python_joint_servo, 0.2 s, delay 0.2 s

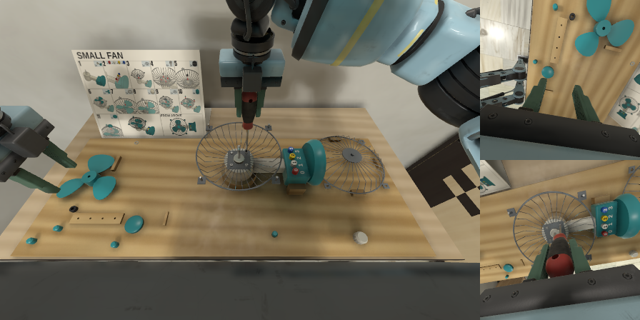R joints 128 13 -82 84 -84 100 -109, 522 -19 259, 1 0 -100, 2 -100 0, 32. L joints 105 77 -57 130 99 -106 -37, 369 353 227, -1 0 -100, 100 -1 -1, 46. Torso joints 365. Base. Head 0 55. Camera 201 0 515, 58 0 -82, 0 -100 0
right.servo_j([2.242, 0.227, -1.434, 1.465, -1.457, 1.744, -1.904])
right.gripper.move(0.032)
left.servo_j([1.825, 1.342, -0.988, 2.270, 1.736, -1.857, -0.644])
left.gripper.move(0.046)
torso.move(0.365)
base.move(0.000, 0.000, 0.000)
head.move(0.001, 0.954)

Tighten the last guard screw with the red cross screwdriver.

right.servo_j([2.269, 0.228, -1.478, 1.464, -1.430, 1.721, -0.953])
right.gripper.move(0.000)
left.servo_j([1.826, 1.341, -0.987, 2.269, 1.737, -1.858, -0.644])
